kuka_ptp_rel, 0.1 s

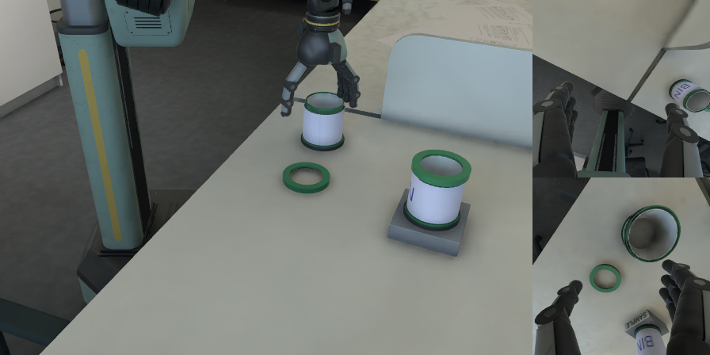R joints -17 124 22 126 -70 26 118, 406 -372 131, 0 0 -100, 91 42 0, 116, tips 0 -68 145, 23 66 146, 0 66 146, -23 66 147. L joints 136 1 -111 88 -71 47 -94, 483 -47 235, 0 0 -100, 0 -100 0, 126, tips 0 76 145, 23 -74 147, 0 -74 147, -23 -74 147. Torso joints 555. Camera 307 -1345 622, 0 82 -57, 100 0 0

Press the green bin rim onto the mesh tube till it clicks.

R: PTP_REL {A1 1.21, A2 -2.02, A3 -3.98, A4 -0.23, A5 0.50, A6 -2.31, A7 -1.90}
R: GRIP(116.1)
L: PTP_REL {A1 -0.25, A2 0.01, A3 0.00, A4 0.15, A5 0.14, A6 -0.29, A7 0.19}
SET_torso({t1 2.3})
